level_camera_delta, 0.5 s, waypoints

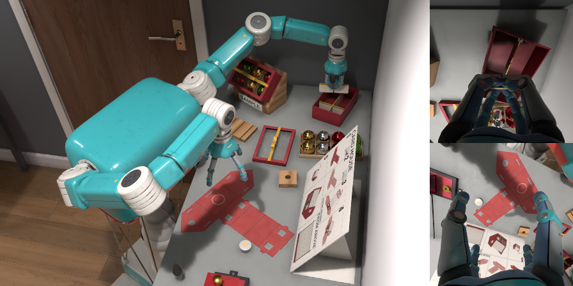R -72 1074 986, 0 100 0, 63 0 78, 126, tips 0 -73 123, 72 0 123, 0 72 123, -72 0 123. L 348 1226 1520, 0 100 0, 86 0 51, 0, tips 0 7 121, 7 0 122, 0 -7 122, -7 0 122. Base. Camera 1341, -7 70 71, 100 9 0

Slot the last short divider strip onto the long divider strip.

R500500500 L513505520500502500499t500479485i466498468m500533469r531498474 B500500500
